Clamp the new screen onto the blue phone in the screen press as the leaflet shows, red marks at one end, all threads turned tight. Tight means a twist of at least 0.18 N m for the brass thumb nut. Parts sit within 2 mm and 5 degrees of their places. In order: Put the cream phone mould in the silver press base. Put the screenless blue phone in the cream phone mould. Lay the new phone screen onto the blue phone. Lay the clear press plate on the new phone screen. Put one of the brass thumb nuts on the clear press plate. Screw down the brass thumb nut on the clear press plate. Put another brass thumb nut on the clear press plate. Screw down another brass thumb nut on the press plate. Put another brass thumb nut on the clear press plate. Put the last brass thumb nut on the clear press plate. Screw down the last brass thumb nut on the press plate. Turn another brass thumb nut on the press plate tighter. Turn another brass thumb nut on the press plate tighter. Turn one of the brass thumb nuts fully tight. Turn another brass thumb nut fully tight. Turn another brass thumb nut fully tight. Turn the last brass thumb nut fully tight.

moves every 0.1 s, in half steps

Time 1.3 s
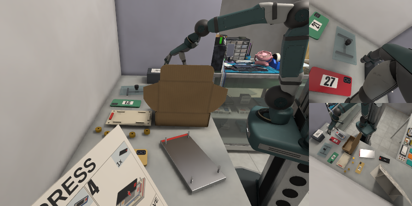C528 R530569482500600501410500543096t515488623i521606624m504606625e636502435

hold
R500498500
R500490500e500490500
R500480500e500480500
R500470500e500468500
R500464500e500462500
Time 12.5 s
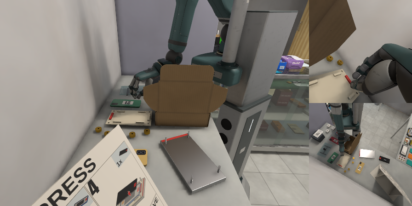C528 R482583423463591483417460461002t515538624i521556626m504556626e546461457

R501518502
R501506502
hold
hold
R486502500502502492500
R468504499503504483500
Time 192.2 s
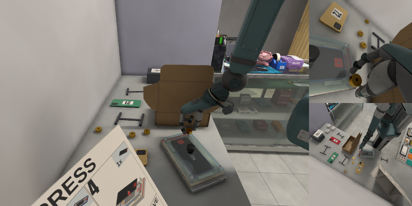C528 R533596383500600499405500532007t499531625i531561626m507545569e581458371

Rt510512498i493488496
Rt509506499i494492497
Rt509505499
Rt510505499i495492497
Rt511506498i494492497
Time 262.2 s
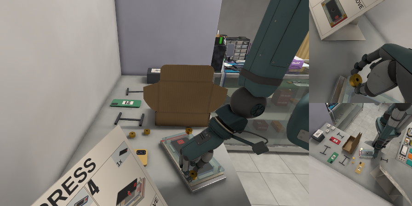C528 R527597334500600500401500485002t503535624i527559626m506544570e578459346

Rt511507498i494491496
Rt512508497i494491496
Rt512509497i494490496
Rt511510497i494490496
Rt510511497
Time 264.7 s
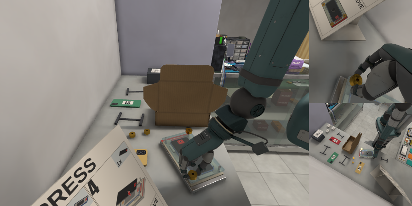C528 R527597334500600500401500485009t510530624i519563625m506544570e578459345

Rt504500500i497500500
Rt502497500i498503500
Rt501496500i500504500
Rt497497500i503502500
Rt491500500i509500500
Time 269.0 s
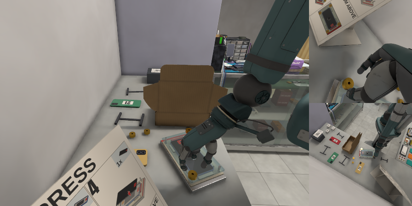C528 R527589334500600500401500485022t515521624i515573625m507543574e585454347

hold
R484484513500504504500
R466470529500508511500
R444472550499514517500
R430484568498518521500
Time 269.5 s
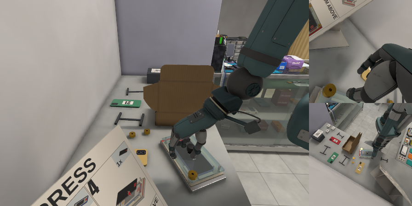C528 R519584341491600499401491492022t515521624i515573625m507543574e586453349

R425494579500520522500
R429500587500520522500
R433500593501520522500
R438500596501520522500
R443500600503520523500
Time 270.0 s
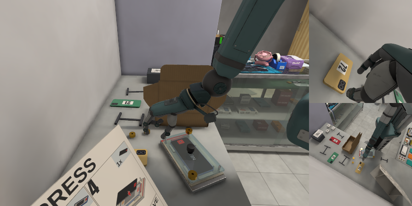C528 R500584364473596503404473510022t515521624i515573625m507543574e577459359

R447502599503520523500
R456502594505518519500
R465502583504514517500
R476502563504512512500
R486500544502508510500
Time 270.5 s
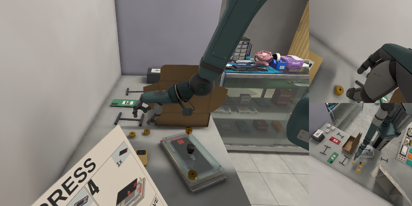C528 R489584384460591509411459521022t515521624i515573625m507543574e571466368

R493500523
R498500510
hold
hold
R493510501498500490500
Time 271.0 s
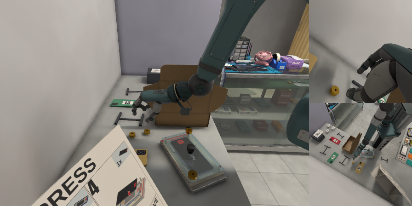C528 R489584386459591510412458522022t515521624i515573625m507543574e571468369

R486520503496500483500
R481526505494500478500
R478528506493500475500
R476528505493500475500
R476530505493500475500
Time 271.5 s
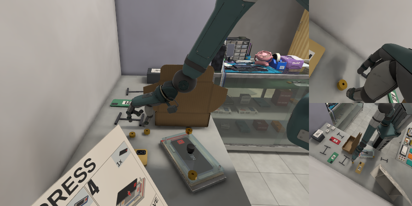C528 R484591387477597506406476524022t515521624i515573625m507543574e568471370

R476532505493500475500
R478536506496500474500
R478542506495498476500
R481546505495500481500
R488542504496500488500
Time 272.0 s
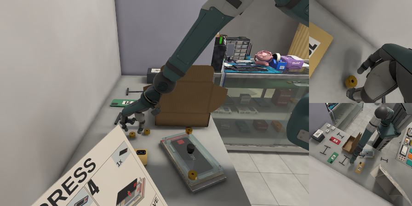C528 R479602388499600500403499524022t515521624i515573625m507543574e562480371

R497532501
R502518501
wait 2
R500500500
Rt500506500i499495500
hold
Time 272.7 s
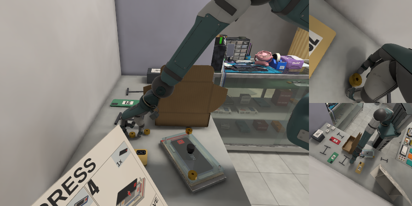C528 R479606388500600500403500524021t515521624i515572625m507543574e560483372

Rt500506500i500495500
Rt500505500i500494500
Rt500504500i500494500
Rt500504500i500494500
Rt500500499i500498500
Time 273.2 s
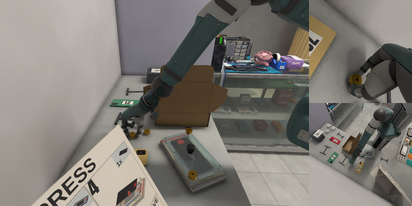C528 R479606388500600500403500524011t515528625i515565626m507543574e560483372

Rt501505498i501494498m500500499
Rt501510497i502490497m500500497
Rt501514497i502487496
Rm500500497
Rm500500497
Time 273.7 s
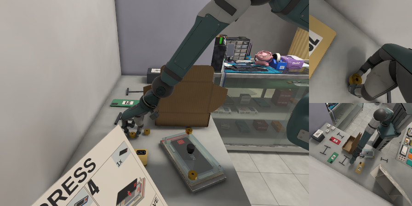C528 R479606388500600500403500524009t515530624i515563625m507544571e560483372

R500494500m500500497
R500472500m500500497
R503448499
R513424495t501513496m500500497
R530418486
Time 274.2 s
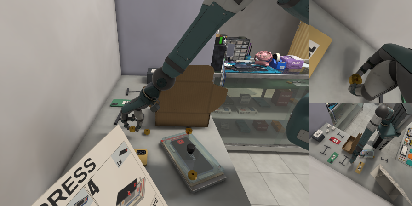C528 R479599388500600500403500524009t515530624i515563625m507544568e564476371

R557438472500498500500m500500497
R583468461500496500500
R596492458501496498500m500501498
R598502459501496498500
R587514463501496498500
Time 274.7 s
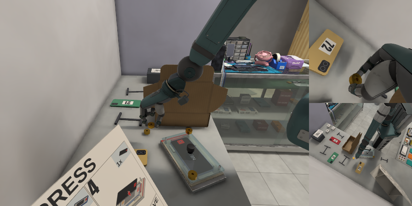C528 R500588379500600500402499521009t515530624i515564625m507545564e576461366

R571522469
R545528480498498499500
R521528491
R508520497
hold
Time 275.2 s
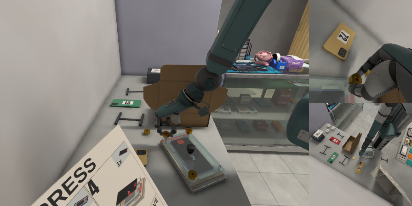C528 R511594374500600500402500520009t515530624i515564625m507545563e576461365

R500500500
hold
hold
R499502502
R499506502500500500500
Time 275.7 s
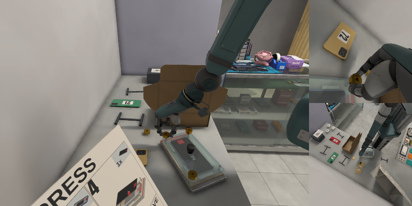C528 R511594374500600500402500520009t515530624i515564625m507545563e576462365

R500508500
R500508500
hold
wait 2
Rt501505499i501495499m500500501
Rt500496500i500504500m500500502
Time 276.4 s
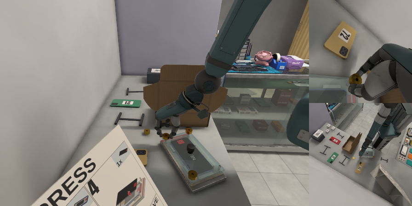C528 R511596374500600500402500520010t515529624i515564625m507545564e575463365

Rt498495500i501505500m500500503
Rt493497500i506503500m500500503
R502500501t488502500i512498500m500500503
Rt486506500i514494500
Rt490508500i509493500
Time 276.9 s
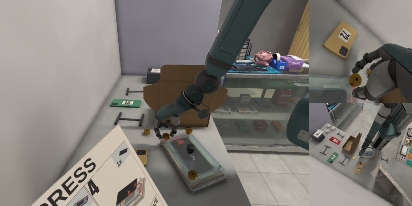C528 R511596374500600500402500520010t502529624i529564626m507545568e575463365

R500500500t498509500i502492499m500500501
Rt506511499i496489498m500500501
Rt510512498i494488496
Rt509507499i494491497m500500501
Rt509506499
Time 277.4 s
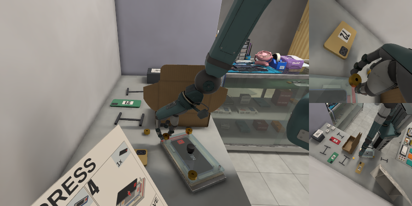C528 R511596374500600500402500520001t503536624i528559625m507545569e575463365

Rt509506499i494492497
Rt510507498i494492496m500500501
Rt511507497i494491496
Rt511508497i494491496
Rt511510497i495490497
